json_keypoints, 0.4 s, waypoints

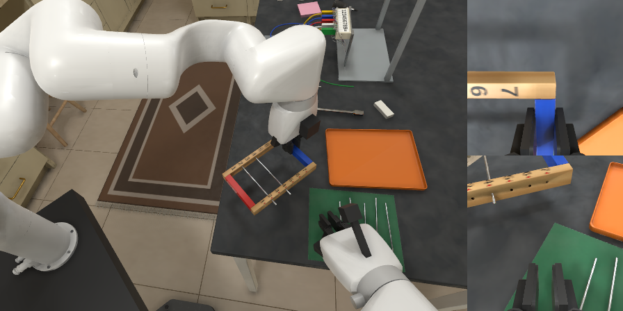R 582 -122 862, 33 79 -52, 92 -39 0, 11. L 660 65 889, 0 0 -100, 100 -7 0, 13. Camera 357 -184 1442, 27 48 -84, 76 -64 -12
{"right": {"points": [542.0, -216.1, 924.9, 567.7, -115.8, 862.3, 596.3, -127.9, 862.5]}, "left": {"points": [659.8, 64.2, 1009.2, 676.4, 63.5, 889.2, 643.3, 65.9, 889.2]}}

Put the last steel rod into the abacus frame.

{"right": {"points": [529.6, -256.2, 915.7, 585.6, -178.2, 842.2, 607.5, -200.1, 842.2]}, "left": {"points": [660.0, 63.9, 1009.5, 669.8, 63.7, 889.5, 649.8, 65.1, 889.5]}}
